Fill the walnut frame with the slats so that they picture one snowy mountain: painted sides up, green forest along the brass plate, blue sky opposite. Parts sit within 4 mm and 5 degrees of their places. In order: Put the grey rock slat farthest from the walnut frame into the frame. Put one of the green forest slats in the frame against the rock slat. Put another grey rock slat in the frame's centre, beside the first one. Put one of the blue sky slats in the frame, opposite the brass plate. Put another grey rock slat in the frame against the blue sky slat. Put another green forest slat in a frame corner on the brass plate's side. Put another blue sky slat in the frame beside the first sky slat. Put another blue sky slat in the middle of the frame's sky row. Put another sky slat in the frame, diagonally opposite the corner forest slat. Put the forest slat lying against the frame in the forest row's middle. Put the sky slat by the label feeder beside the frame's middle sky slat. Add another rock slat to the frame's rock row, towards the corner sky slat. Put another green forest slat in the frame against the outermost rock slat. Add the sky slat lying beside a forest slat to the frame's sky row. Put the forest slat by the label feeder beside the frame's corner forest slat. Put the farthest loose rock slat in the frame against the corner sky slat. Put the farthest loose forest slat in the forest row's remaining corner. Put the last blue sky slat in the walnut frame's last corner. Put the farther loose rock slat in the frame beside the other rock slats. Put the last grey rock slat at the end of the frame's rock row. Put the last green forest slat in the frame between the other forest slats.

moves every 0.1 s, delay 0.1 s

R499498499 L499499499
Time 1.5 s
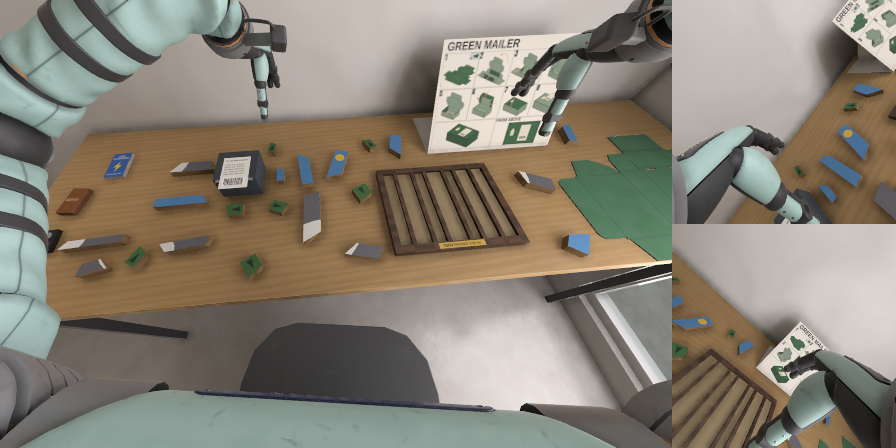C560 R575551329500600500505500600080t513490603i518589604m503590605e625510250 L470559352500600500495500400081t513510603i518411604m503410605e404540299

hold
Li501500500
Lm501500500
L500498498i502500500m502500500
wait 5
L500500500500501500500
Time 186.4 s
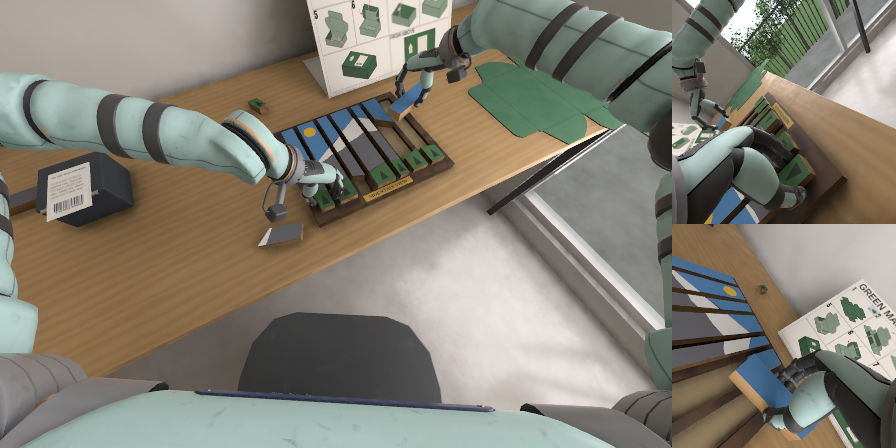C566 R543590369500600500427500569029t513519604i520560605m505560605e596540290 L494600308500600499411500454033t512484605i520438605m505438604e402535293

R500498499500509500500 L499498498
R499498499500514500500 L499496498
R499497500500517501500 L499493499
R499497500500519501500 L500488499m500501500
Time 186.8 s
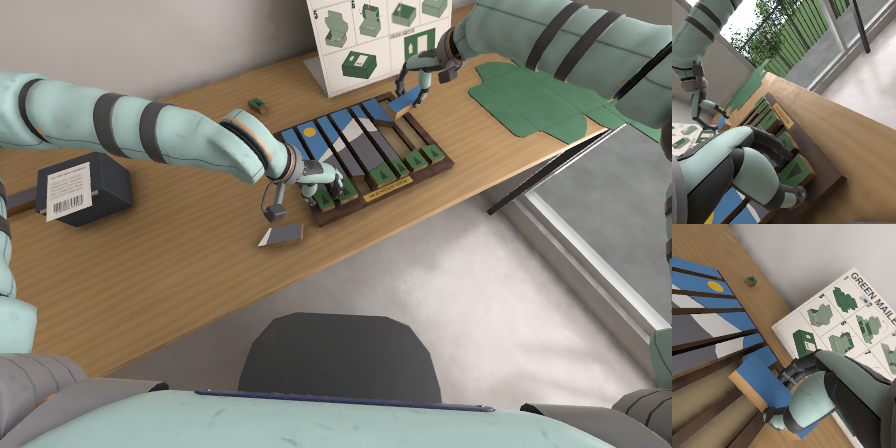C566 R543590369500600500439500579029t513519604i520560605m505560605e597538290 L494599308500600499411499454035t512484605i520438605m505436605e402535292

R498498500500519500500 L500480498
R497498501500519500500 L495474498500498500500t501506500i500494500m500496500
R498498501500519500500 L486471499500495500500t501507500i500492500m500494500
R498498500500519500500 L476470500500492500500
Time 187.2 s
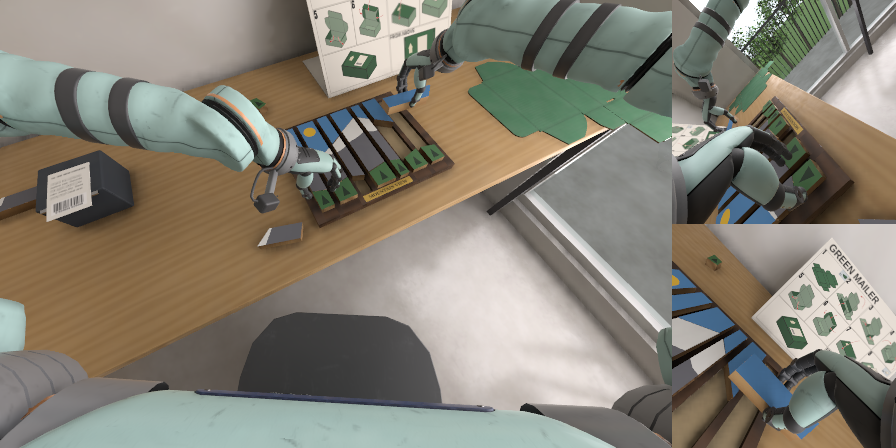C566 R542590370499600499464500593029t513519604i520560605m505560605e596533290 L492590308500600499412500452039t512487605i520435605m505434605e400529291

R498497500500519501500 L466469499500489500500
R497498500499519501500e486492506 L459469499500488501500t500502500
R498498500499520500500 L455470500500488501500
R499498501500520500500 L453476500500488500500
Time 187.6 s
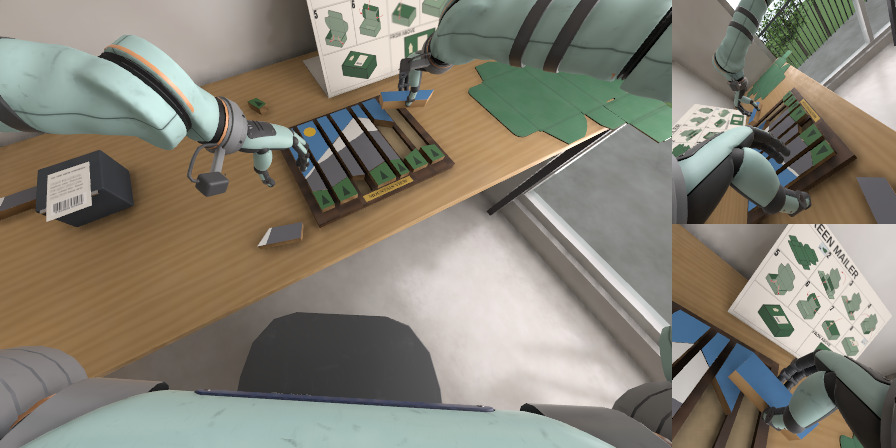C566 R542589371498600499493501600029t513519604i520560605m505560605e592529291 L476577308500600500422500438048t513491605i520430605m505430605e389520278

R498498501500519500500 L452486500500488500500
R498498501499519500500 L452494500499488501500
R498499501499519500500 L452498500499488501500
R499498501499519500500 L453499500500488501500
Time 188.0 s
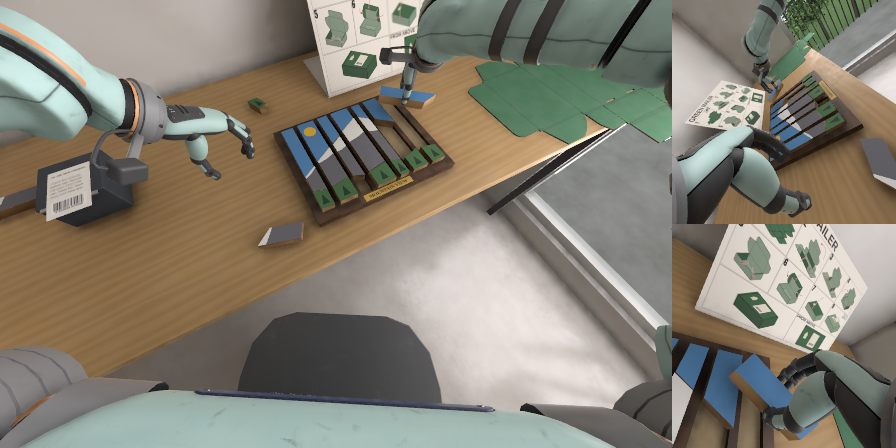C566 R541589372497600498523502597029t513519604i520560605m505560605e586527294 L455572308501600500434500425049t513492605i520430605m505430605e377518257

R499498500500519500500 L453499500500488501500
R499498500500519500500 L453499500500488501500
R499499501499519500500 L453498500500488501500
R499499501499519500500 L453498500500488501500
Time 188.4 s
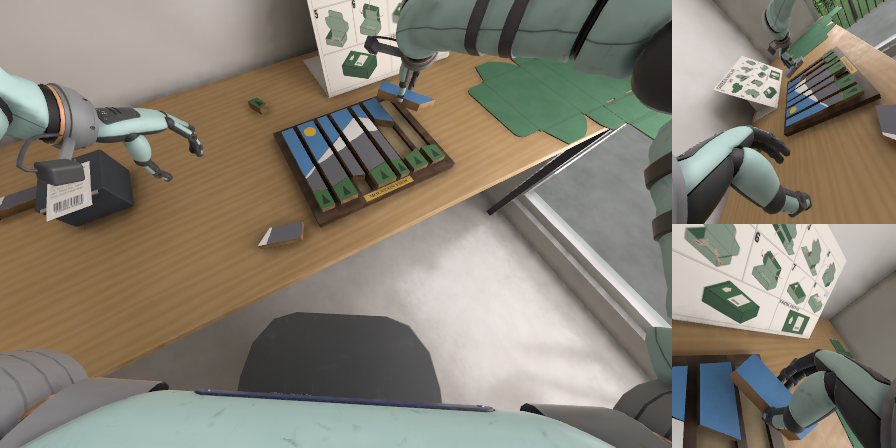C566 R540589373496600498550504586029t513519604i520560605m505560605e578526296 L434572309501600500449500414049t513492605i520430605m505430605e372518238

R499498500499519500500 L453499500500488501500e499503473
R499498500499519500500 L454499500500488501500
R499498501499519499500 L454498500500488501500
R499501501499519500500 L453498500500488501500
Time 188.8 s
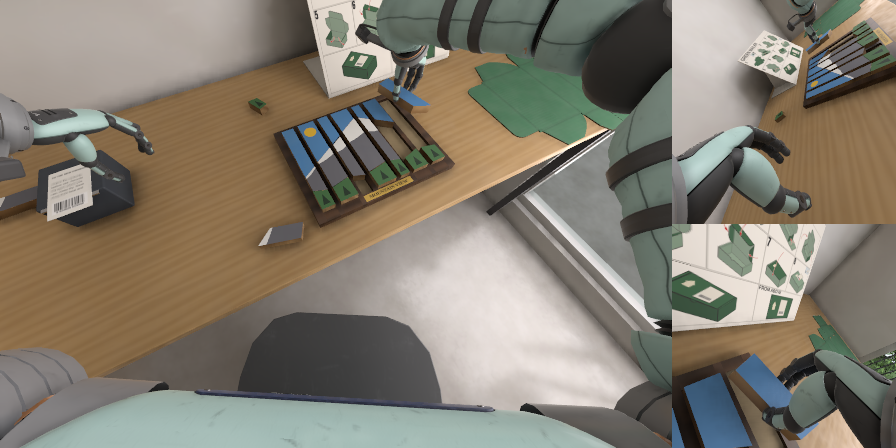C566 R540590374495600497573505568029t513519604i520560605m505560605e569527298 L413572309500600500465500406049t513492605i520430605m505430605e371519224

R499507500499519500500 L453498500500488501500
R500510499500516500500 L454498500500488501500e501503490
R501508499500510499500 L454498500500488500500e500504493
R501505498500505499500 L454498500500488501500e500501495
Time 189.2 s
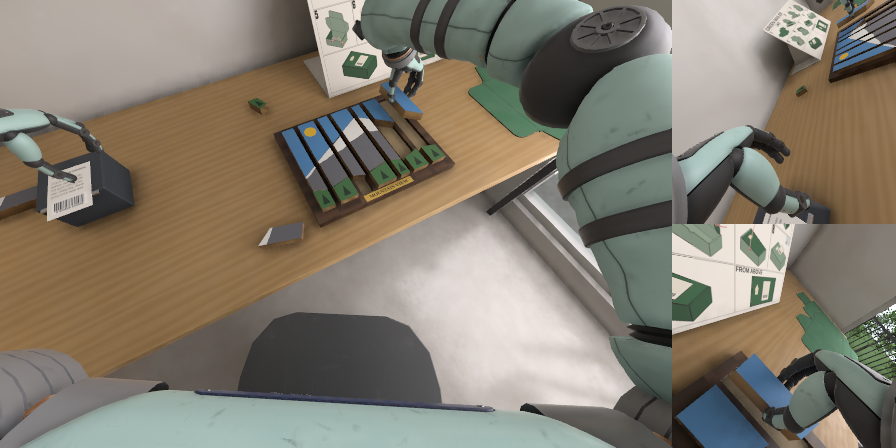C566 R539593374495600497588506547029t513519604i520560605m505560605e558532299 L392572310500600500483500401049t513492605i520430605m505430605e372520216

L454498499500488501500e500501498
L454499499500488501500
R502498498500500500500 L454501500501488501500
L454509501501488501500
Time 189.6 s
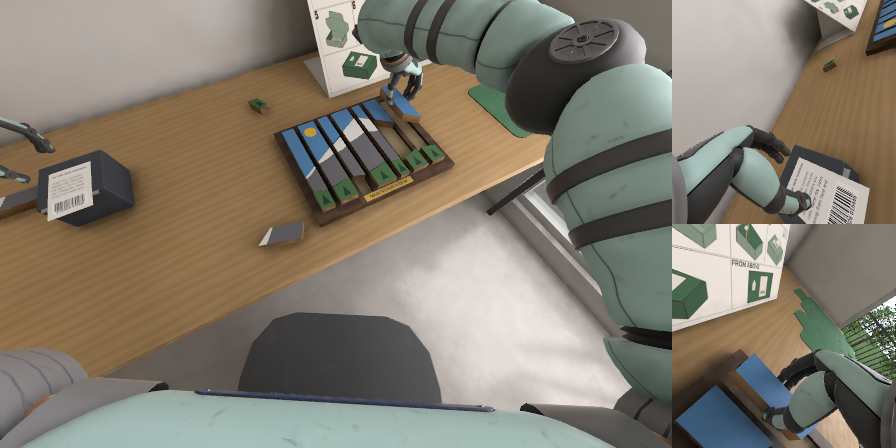C566 R539594374495600498589505544029t513519604i520560605m505560605e556535300 L371573310501600500501500400049t513492605i520430605m505430605e372521214

L454518500500488501500
L453524500500488501500
L453525500500488501500
L454525500500488501500
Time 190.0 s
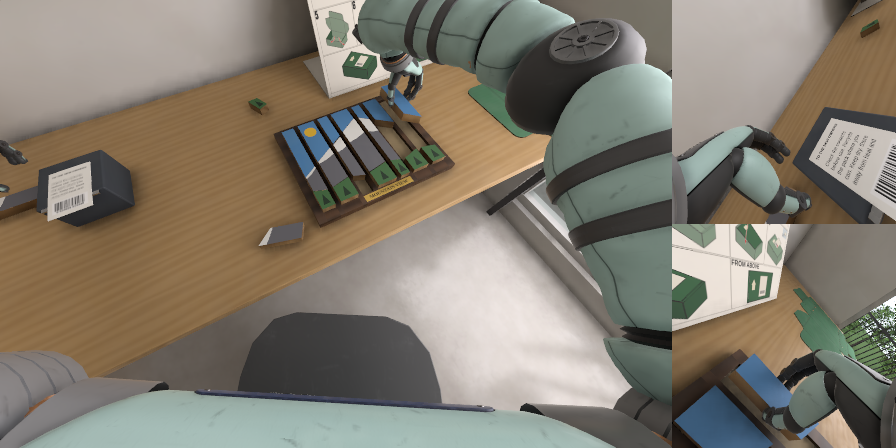C566 R539594374495600497590505544029t513519604i520560605m505560605e556535299 L350582310501600499519499402049t513492605i520430605m505430605e372520217

L454525501501487501500
L458525501501487502500
L466523500500488502500
R501498498 L477518500500490501500
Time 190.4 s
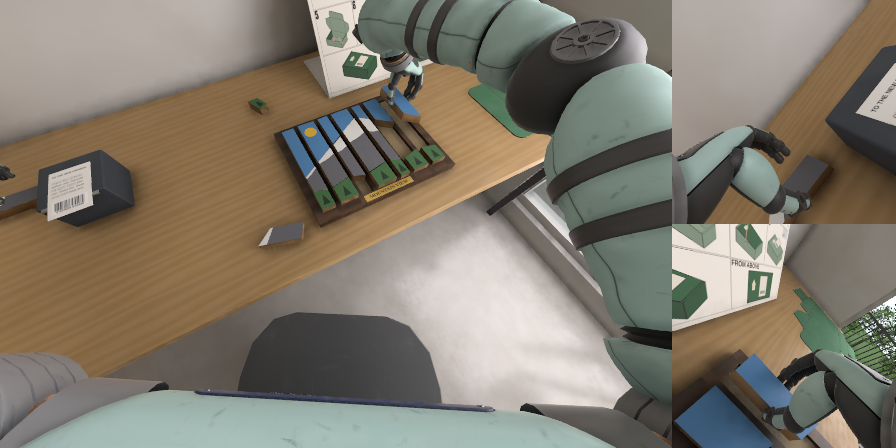C566 R539594374495600497590505544029t513519604i520560605m505560605e556534299 L331594311501600500537499407049t513492605i520430605m505430605e371521227

Rt500516496 L487512500501493501500
R501498498 L495505500
L499500499500499501500
L501499499
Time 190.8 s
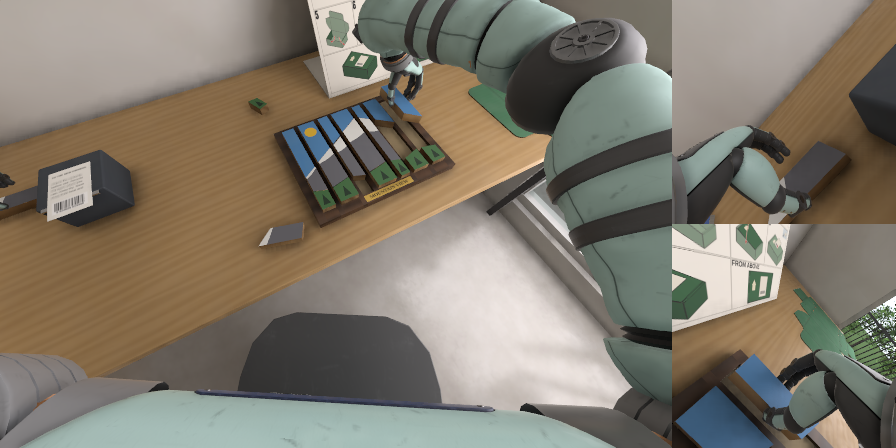C566 R539594374495600497590505544029t512519604i520560605m505560605e556534299 L325599311500600500545500411049t513492605i520430605m505430605e370523233

hold
hold
hold
hold
R503498498 L503497500
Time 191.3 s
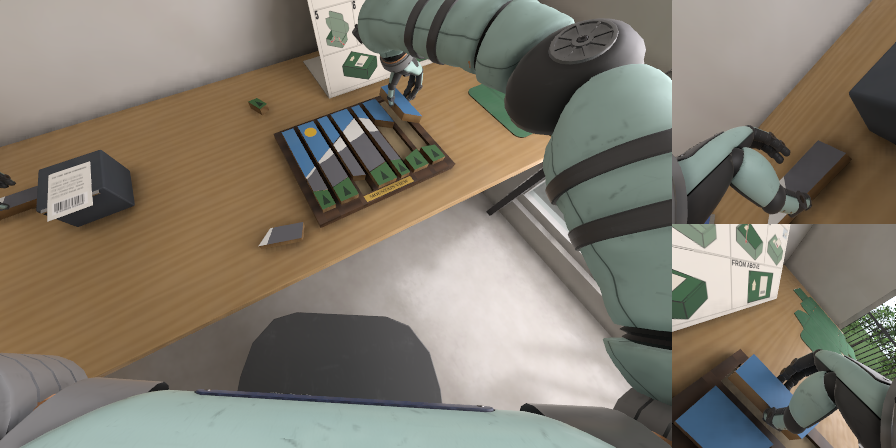C566 R539594374495600497590505544029t512519604i520560605m505561605e556535299 L325599311500600500545500411049t513492605i520430605m505430605e370523234

hold
L503497499
hold
hold
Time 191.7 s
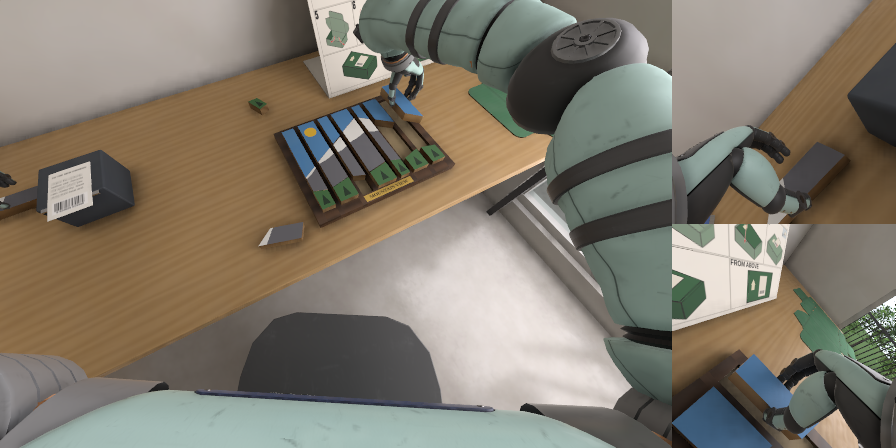C566 R540594374495600497590506544029t512519604i520560605m505561605e557534299 L325599311500600500545500411049t513492605i520430605m505430605e370522234

R500504497499501500500 L501505497
R500509497499502500500 L501511496t500497500i500503500m500503500
R500510498 L500511498t500492500i500509500m500508500
R500508498t502516496 L501507499t500488500i500512500m500512500
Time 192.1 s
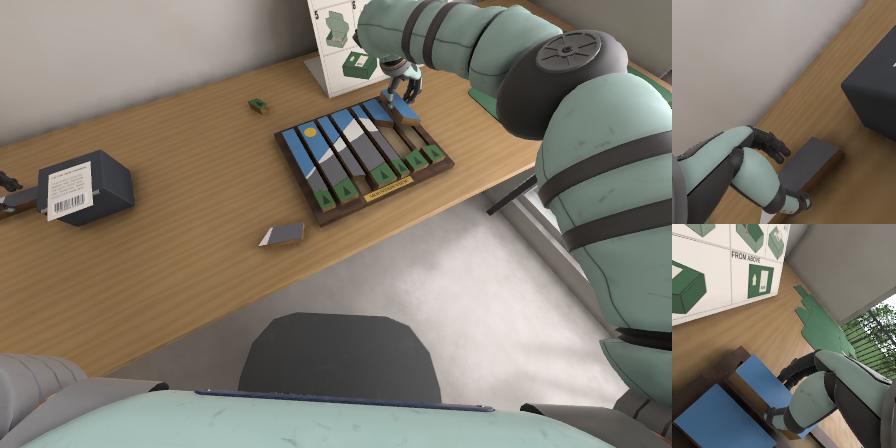C566 R539597374495600496590506543029t512519604i520560605m505561605e555537299 L325602310500600500545500411046t513490605i520432605m505432605e370523235

R501504498 Lt500498500i500501500m500501500
R502502498 Lt500493499i500502500m500502499
R503501498 L501498498t501487497i499505499m500504498
R504500499 Lt501484497i499508499m500508498
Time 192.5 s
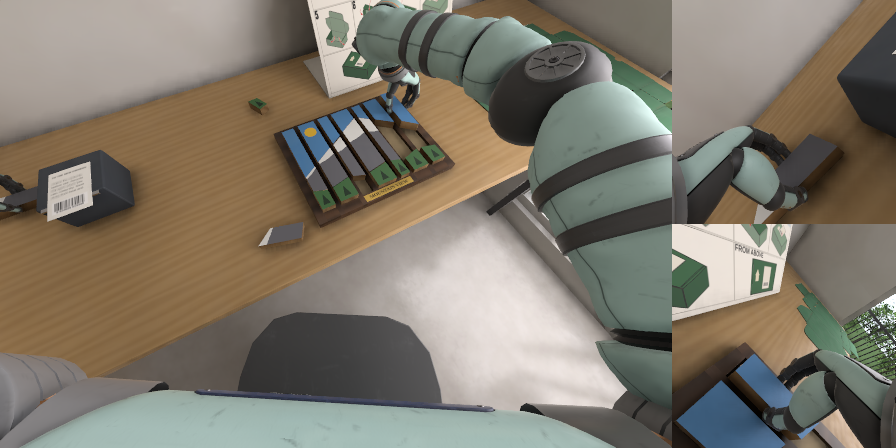C566 R539600374495600496590506543029t512519604i520560605m505560605e554539299 L325604310500600500545500411035t513484605i520437605m505437605e370523236

R502499499501500498500
R500499498502500496500t502512498i500494499m499494499 Lt501485497i499510498m500510498
R499499499502500497500t501505500i500498500m500498500
R499498500501500498500t501500500i500501500m500501500 Lt501484496
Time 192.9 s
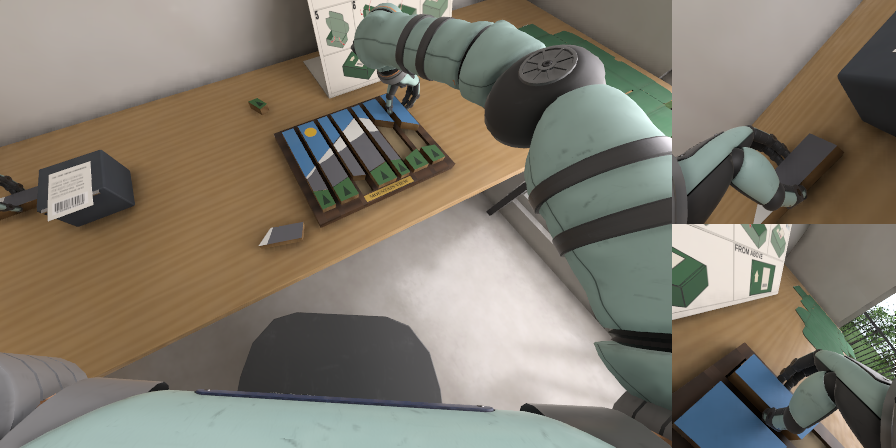C566 R540600375499600498590502543029t512518604i520560605m505560605e554539299 L325604310500600500545500411033t513483604i520438605m506438605e370523236

Rt500499500i500502500m500502500 Li499508498
Rt500499500i500502500m500502500
Rt500498500i500503500m500503500
Rt500497500i500503500m500503500 L502498499
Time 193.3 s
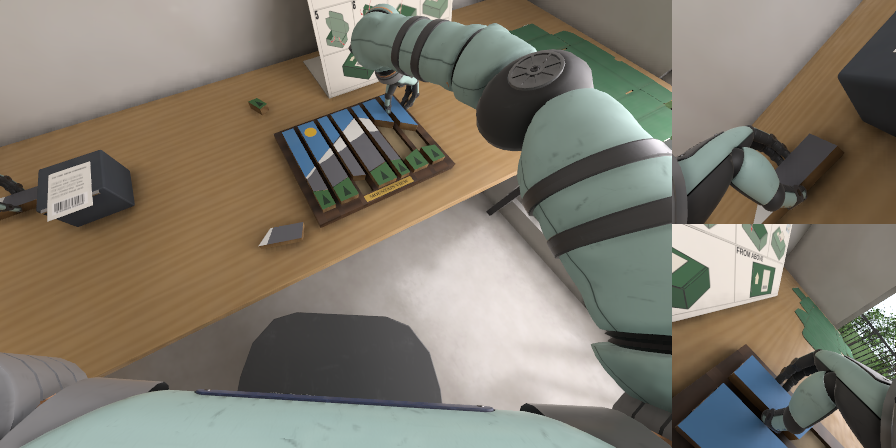C566 R539600375500600498590501543033t512516605i520562605m505563605e552540299 L325604310500600500545500411033t513484604i520438605m506438605e370523236

Rm500502500
Rt500497500 L502495499
R501498498 L502480499
R502497498t500496500 L503466501
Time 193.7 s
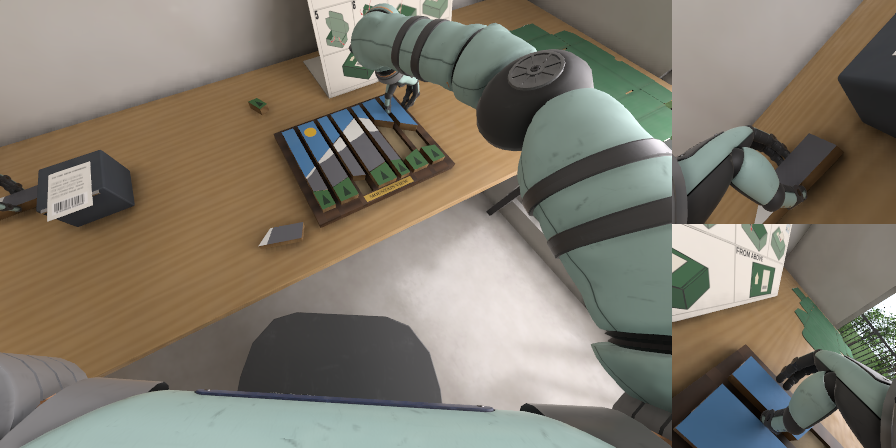C566 R539600375500600498590501543037t512515605i520565605m505565605e552540299 L325603310500600500545500411033t513484604i520438605m506438605e370523236

R502494497t500496500 L508465507500503500500
R502490498t500497499 L514471516500506500500
R502484498t499498499 L522483526500508500500
R500478497500499500500t500498500i500502500m500502500 L528494533500509500500
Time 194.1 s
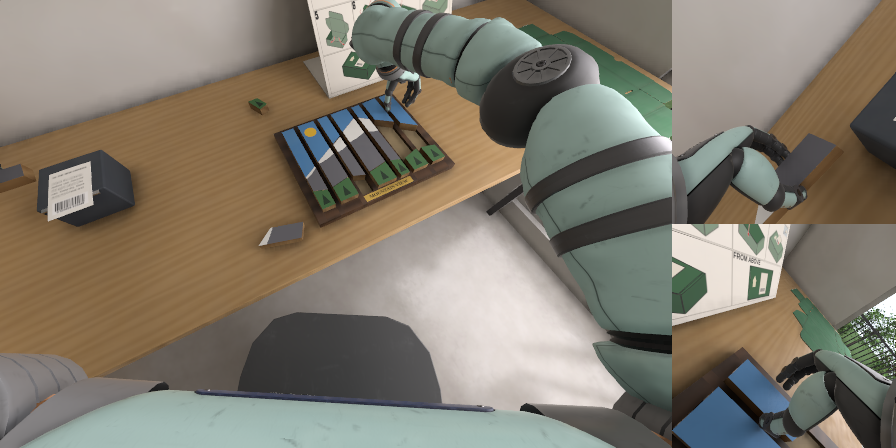C566 R540597375500600498590501543040t512512604i520565605m505565605e552539300 L329590316500600500539500408033t513484604i520438605m506438605e371522232

R494479491500495500500i500503500m500503500e510479498 L532498538500510500500
R488484481500490500500e517472498 L536498539500510501500
R482489471500486500500 L538497539501509501500
R476495464500484500500 L539497538501509500500
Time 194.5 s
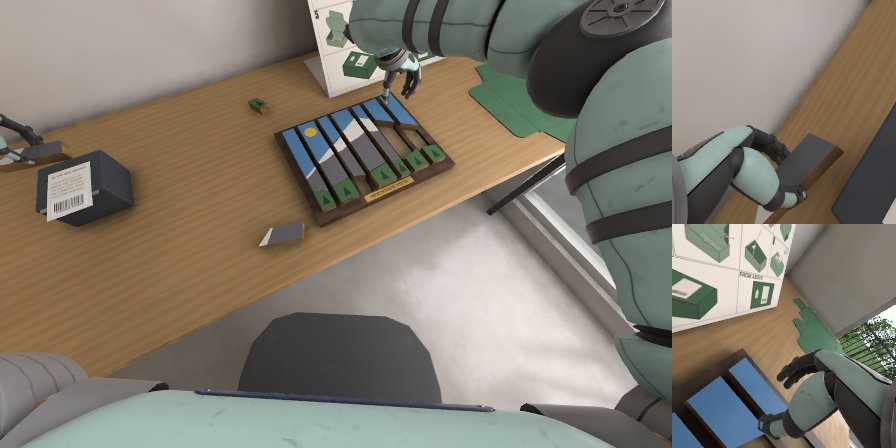C566 R536590370501600499585500552044t512510604i520567605m505568605e558529299 L344590333499600499525500403033t513484604i520438605m506438605e372522242

R471498459499483501500 L540497537500510500500
R468499457499482501500 L542498536500510500500
R467499456499483500500 L543498534500510500500e513502535
R468498456499483500500 L543498533500510500500
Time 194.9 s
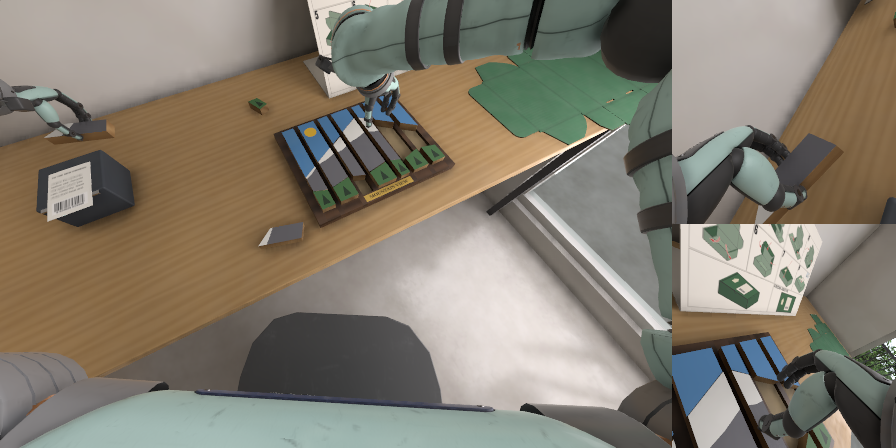C566 R522590353501600500569500573045t512510604i520568605m505568605e564519296 L361590350499600499511499401033t513484604i520438605m506438605e375524255

R468499455499483501500 L545497531501510501500
R467499455499483501500 L546497529501510501500
R467498455499482500500 L547497528500509500500
R467499456499482500500 L548498526500509500500
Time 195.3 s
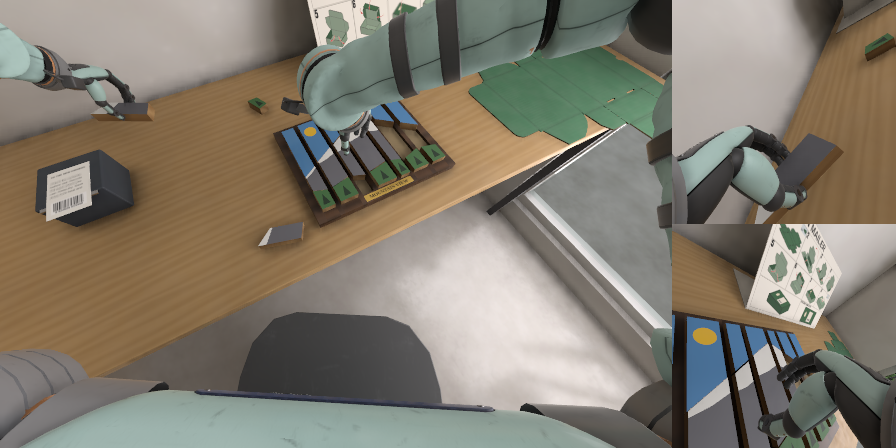C566 R508589333501600500548500588045t512510604i520568605m505568605e562513295 L380589364498600499495499400033t513484604i520438605m506438605e381524268

R467499456499483501500 L550498523500510500500e522503529
R467499456499483501500 L551498521500510500500
R467499456500482501500 L552497518501510500500
R467499455500482501500 L553498516501510501500
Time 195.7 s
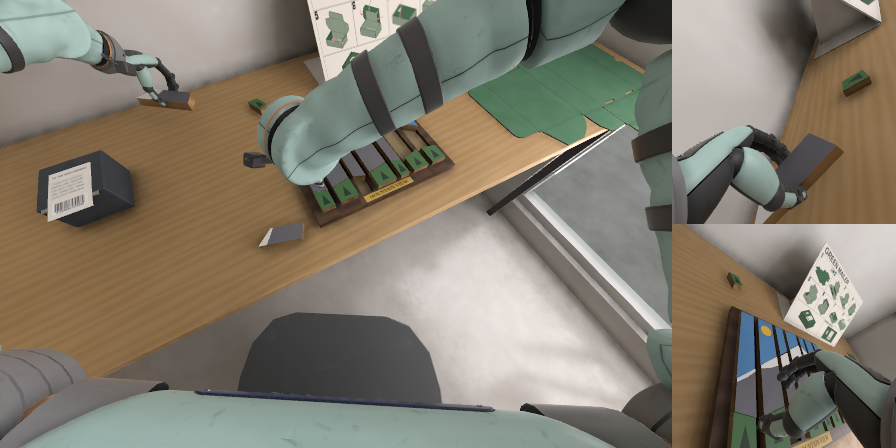C566 R493590315500600500523500597045t512510604i520568605m505568605e555511294 L402590375498600499481498402033t513484604i520438605m506438605e390526280

R467502456500483500500 L553498513500509501500
R469507458500483500500 L554498511500509500500e527503523
R474513464499483501500 L555498508500510500500e527502520
R480518471499483501500 L555497505500510500500e526503518
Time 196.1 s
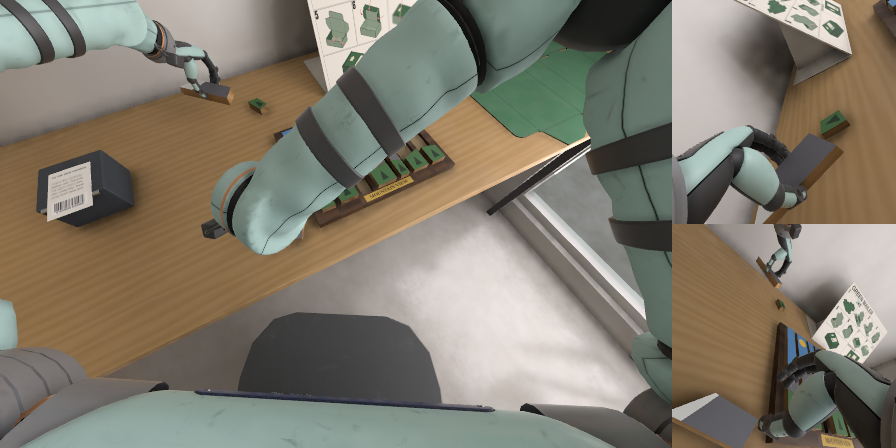C566 R479592296501600501496499600045t512510604i520568605m505568605e543510292 L426590381497600499466498406033t513484604i520438605m506438605e400527289

R488515481500488501500 L555497502500510500500e525504516
R494509490500493501500 L555497500500510500500e526504515
R498504495 L556498496500510500500e526503513
R500500498500499500500 L556498494500510500500e526503511
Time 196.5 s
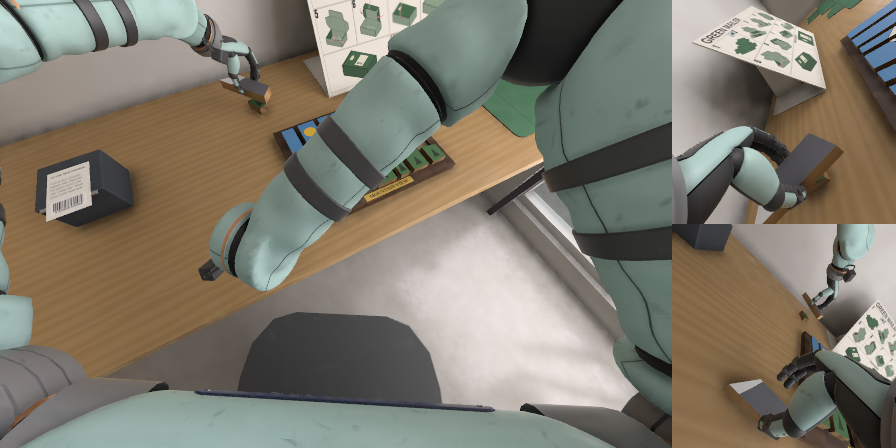C566 R474598289500600500480500598045t512510604i520568605m505568605e537516292 L450589382497600499452497412033t513484604i520438605m506438605e411526296

L555498491500510500500e527502511
L554498489500509500500
L554498487500509500500
L553498485499510500500
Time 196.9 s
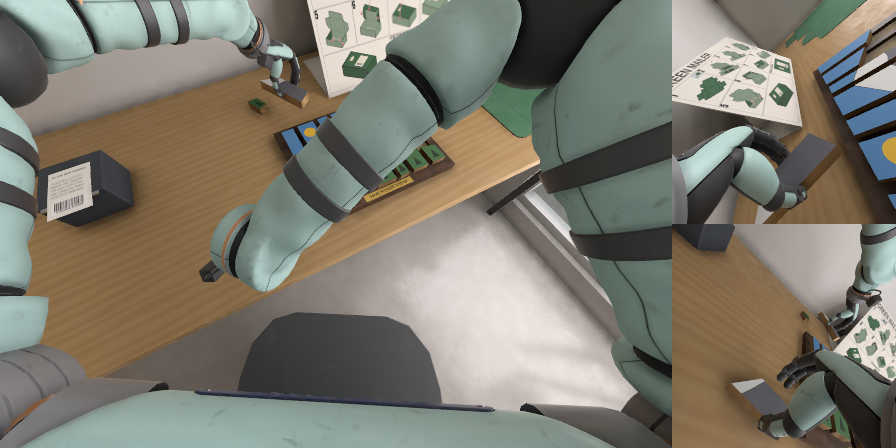C566 R473599290500600500480500598045t512510604i520568605m505568605e537517292 L474590379496600499440497420033t513484604i520438605m506438605e421526300

L553498483499510500500
L553498481500510499500e528501505
L552498480500510499500
L551498478500509500500
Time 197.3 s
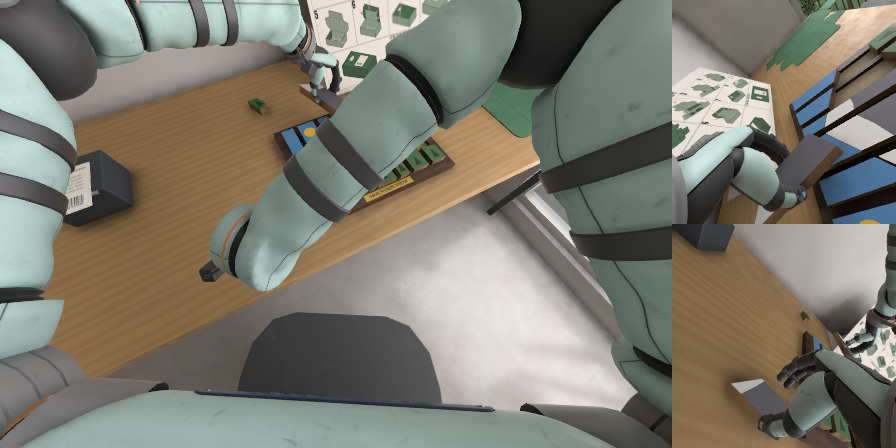C566 R473599290500600500480500598045t512510604i520568605m505568605e537517292 L497590371496600499428496430033t513484604i520438605m506438605e433526303

L550498476500509500500
L549498475500510500500
L549498474499510500500
L547499473499510500500e532505499
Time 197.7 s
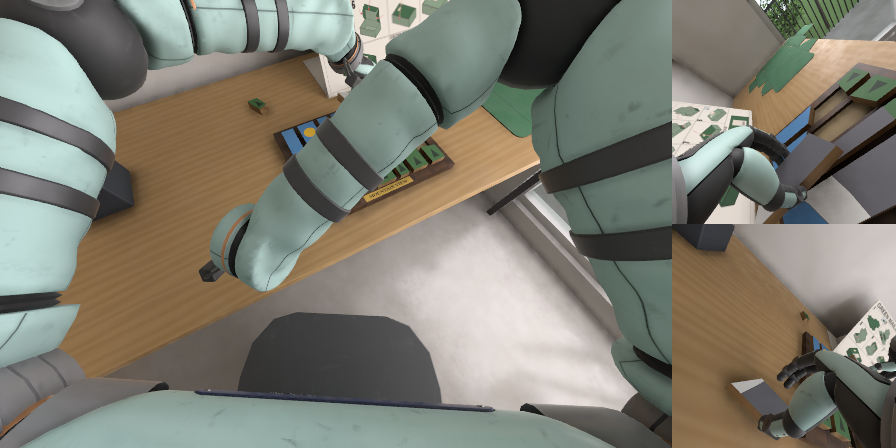C566 R473599290500600500480500598045t512510604i520568605m505568605e537517292 L519590362495600499419495441033t513484604i520438605m506438605e445527304

L539504476500510500500i500507499m499508497e527507498
L530508481500509499500e520514499
L519508488500507499500e515515500
L509507493500504500500
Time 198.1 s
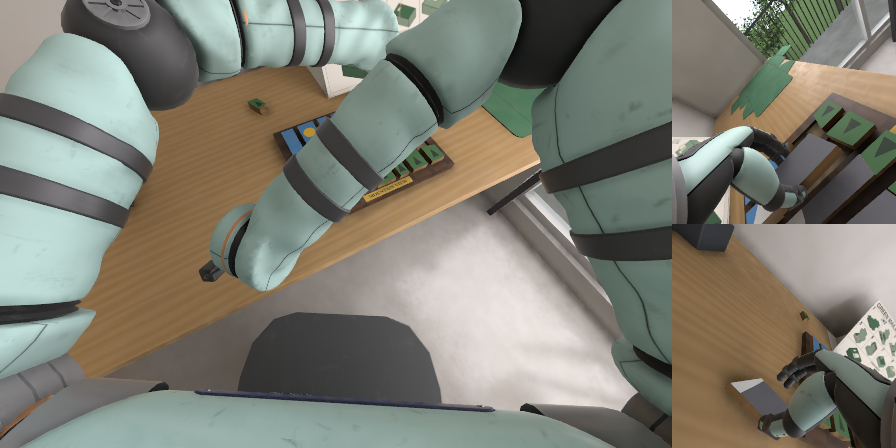C566 R473598290500600500480500598045t512510604i520568605m505568605e536517292 L533592353495600498412495452033t513484604i520438605m505438605e456529303

L503503496
hold
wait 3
R500499500
R499499500 L498499498
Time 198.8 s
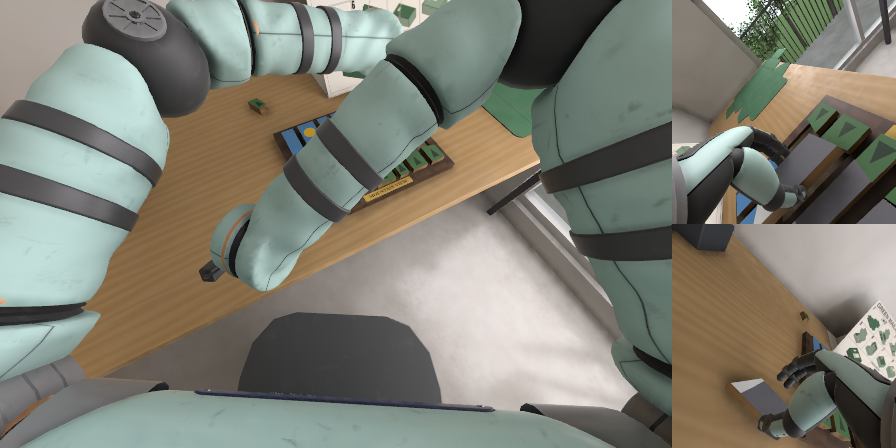C566 R473599290500600500480500598045t512510604i520568605m505568605e536517292 L536594352495600498411495456033t513484604i520438605m505438605e458531303

hold
hold
hold
R500506498 L501501498499500500500
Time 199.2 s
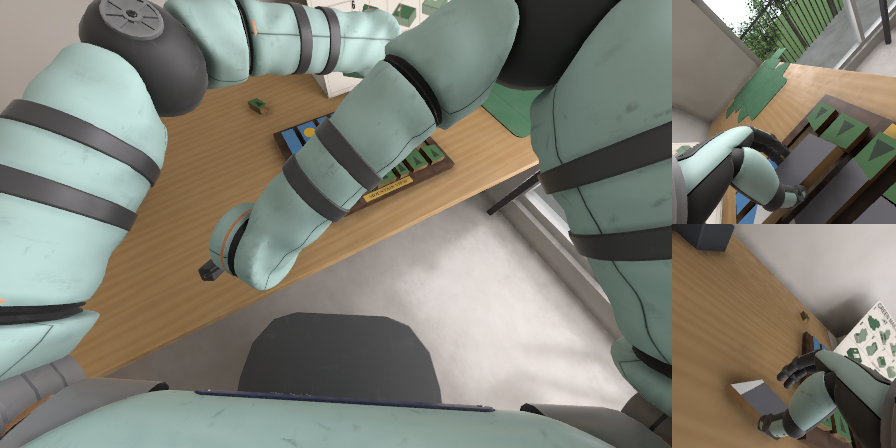C566 R473599290500600500480500598045t512510604i520568605m505568605e536517292 L536594351495600498411495456033t513484604i520438605m505438605e458531303

R500512497t500504500i500497500m500497500 L501504497
R501512498t500509500i500492500m500491500 L500506498
R500507499t500513500i500488500m500488500 L500506498
R500503499t501505499i500498499m500498499 L502506498
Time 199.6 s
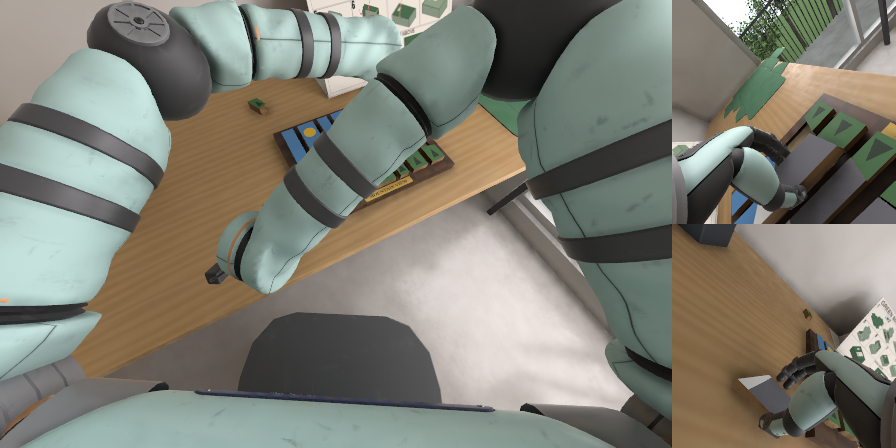C566 R473603289500600500480500598039t512514604i520565606m505565605e535520293 L536596351495600497411494456033t513484604i520438605m505438605e458533303

Rt501510498i499497499m500497498 L503505498
Rt502516496i499494498m500494497 L502503499
L501501499
Ri499492499m500492498 L501500499
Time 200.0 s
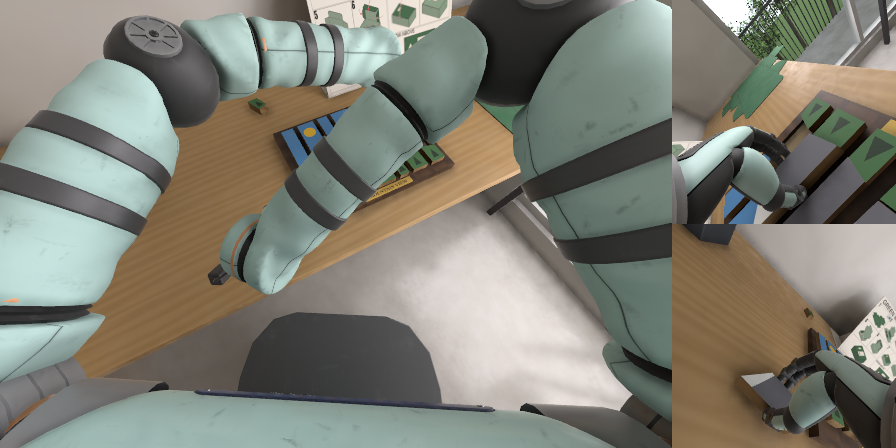C566 R473604290500600500480500598030t513519604i520561605m505561605e535521293 L537599351495600497411494456033t513484604i520438605m505438605e459535303

Rt501514497i499491499 L502500500
L501499499501500499500
Ri499492498 L500499498502500497500t501488498i500506499m500506499
L499499498502500497500t500496500i500502500m500502500
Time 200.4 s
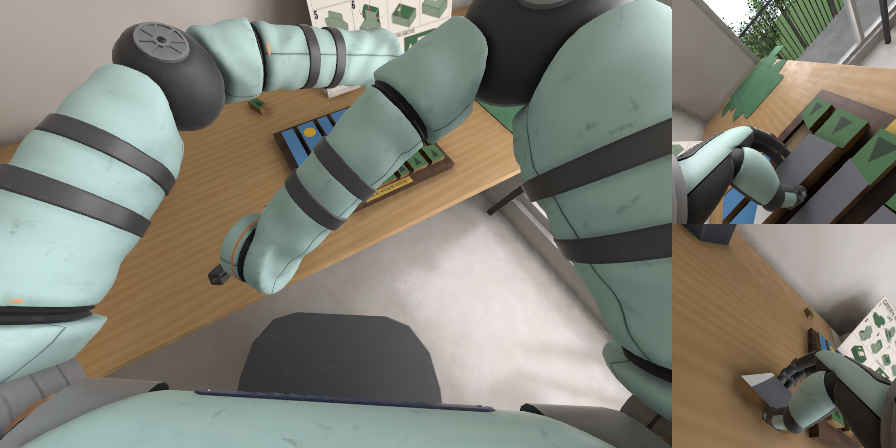C566 R473604290500600500480500598029t513519604i520561605m506561605e535521293 L537600352496600498411495456033t513484604i520438605m505438605e460535303

L498499498501500497500t500501500i500499500m500499500
L499498498t500501500i500498500m500499500
L500498498t500501500i500498500m500498500
Lt500502500i500498500m500498500
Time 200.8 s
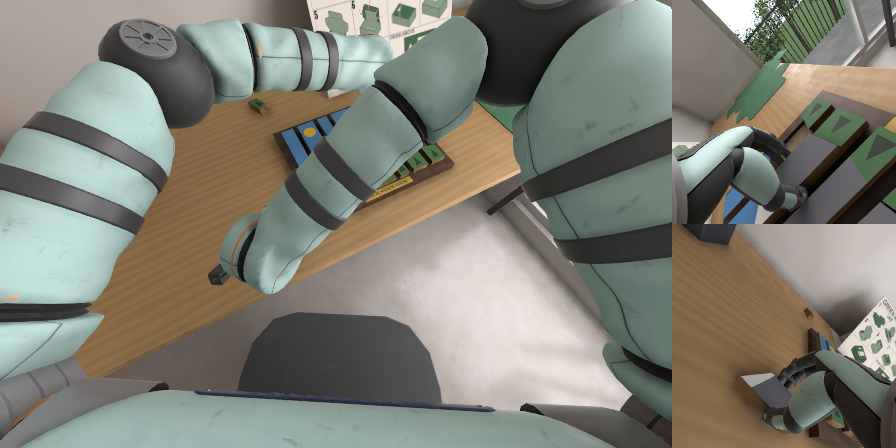C566 R473604290500600500480500598029t513519604i520560605m506560605e535521293 L537600351500600500410500456036t513485604i520437605m505437605e457535303

Lt500503500i500497500m500497500
Lt500504500
R500496499
R500482499 L501498499t500505500
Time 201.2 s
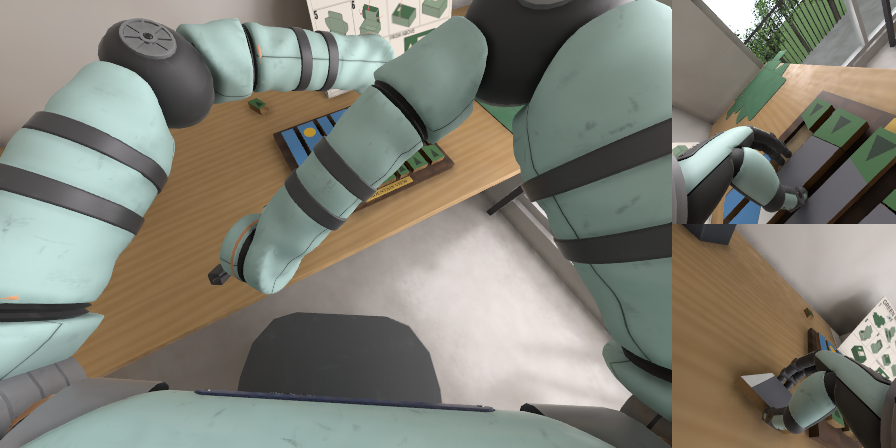C566 R473604290500600500480500598029t513519604i520560605m506560605e535521293 L537600351500600500410500456040t513486604i520434605m505434605e457535304

R500469498 L501497499
R500475498 L501494498
L500491498t500504500
L499484499t500501500
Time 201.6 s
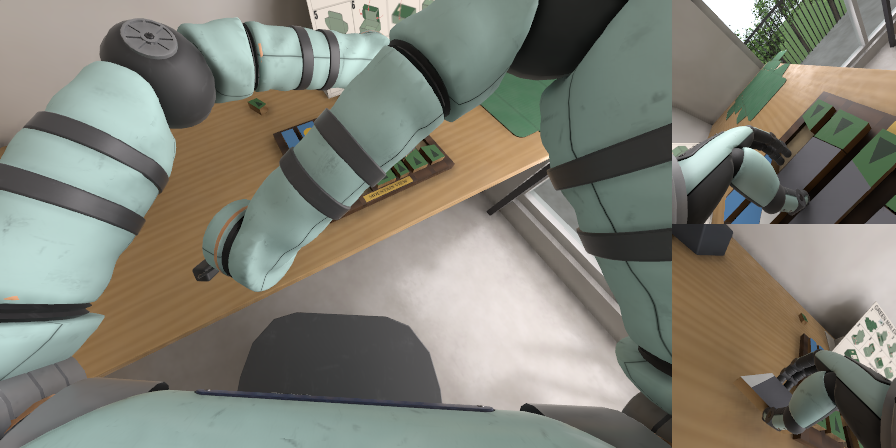C566 R473595289500600500480500598029t513519604i520560605m506560605e537515292 L537599351500600499410499456044t513489604i520433605m505433605e457535303

R502497501500501500500 L498478500t500496500i500503500m500503500
R509488506500505500500 L490478502500498500500i499502500m500502500
R517481513500511500500t500515496m499493498 L480484505500496500500t501491499i499504499m500504499e486488501
R526486520500516501500 L469491510500495500500t500499500i500501500m500501500e478491501
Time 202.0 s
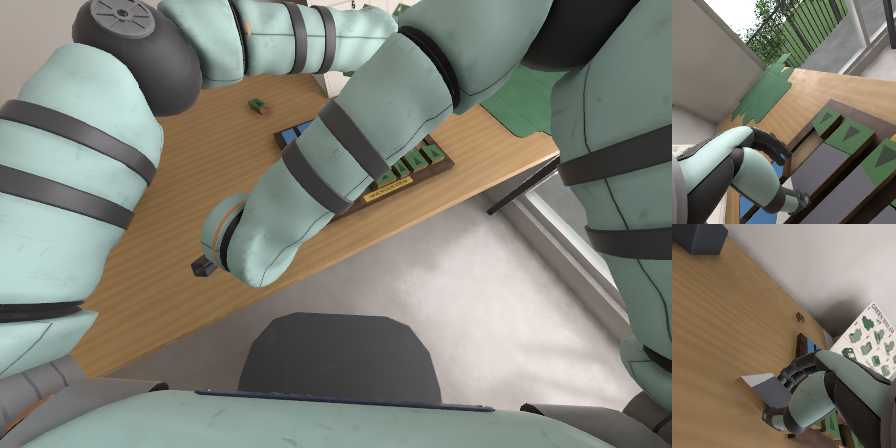C566 R475593291500600500483500599029t513519604i520560605m506560605e539512291 L535592352500600500411500454041t513488604i520435605m505435605e455531303

R533494527499518501500 L460496514500494500500t500494500i500503500m500504500e472496502
R538498532499519500500 L454499516500494501500t500501500i500499500m500499500
R542499535500519500500 L451499517500494501500t500501500m500499500
R543498535500519500500e534504504 L449498517500494500500i500499500
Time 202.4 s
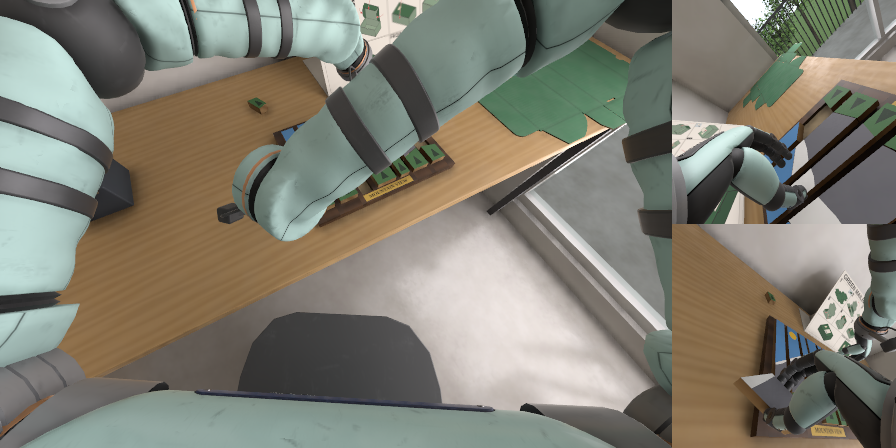C566 R488589302498600499510501600029t512519604i520560605m505561605e550508292 L519589358500600500415500447033t513483604i520437605m505438605e443526304

R543498534499519500500 L449498517500494500500
R543499534500519500500 L450498517500494501500
R543499534500519500500 L450499517500493501500e476506496
R543498535499519500500 L450498518500493500500e478505495
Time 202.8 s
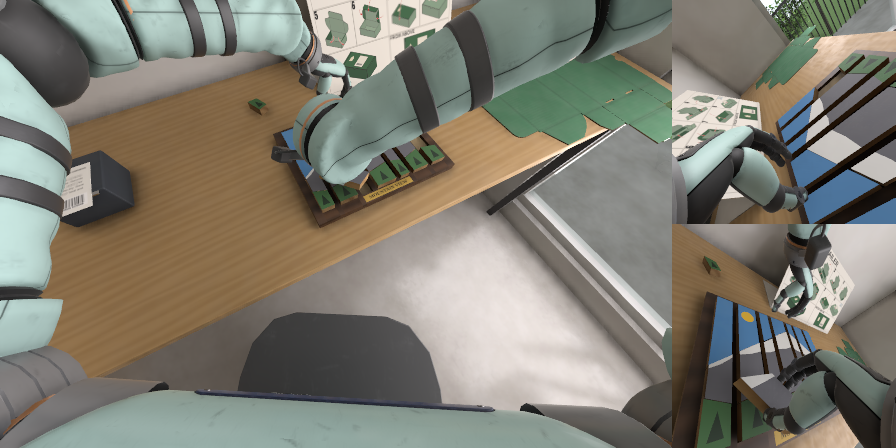C566 R507590318497600499538502593029t512519604i520560605m505561605e565509293 L496590367500600500420500439037t513485604i520436605m505436605e428528302

R544499535499519500500 L450498518500494500500e481508496
R543499534500519499500 L450499517500494500500
R543498534500519499500 L450499517500493500500
R542498535500519500500 L449501517500493501500
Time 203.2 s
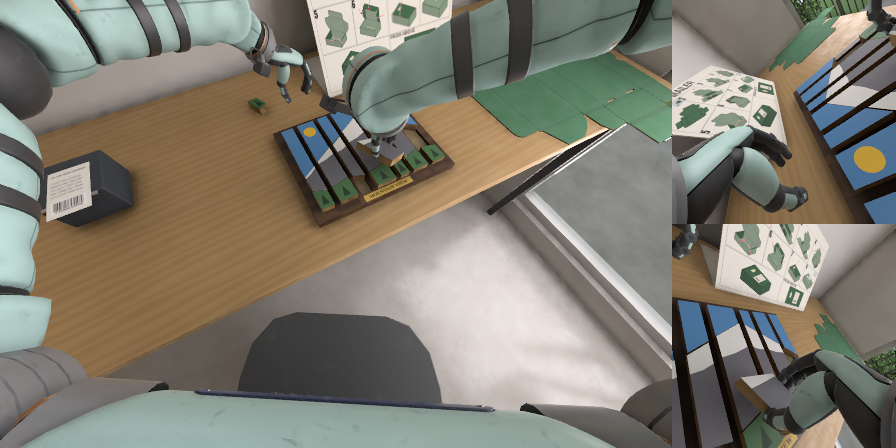C566 R526590334496600498563504578029t512519604i520560605m505561605e575511292 L474590375500600500427500432037t513486604i520436605m505436605e417530299

R541499534500519500500 L451505517500494501500
R536503528499519500500 L459513514500494500500
R528508521499518500500 L468519510501494500500
R517509513500513500500 L480515506501495501500
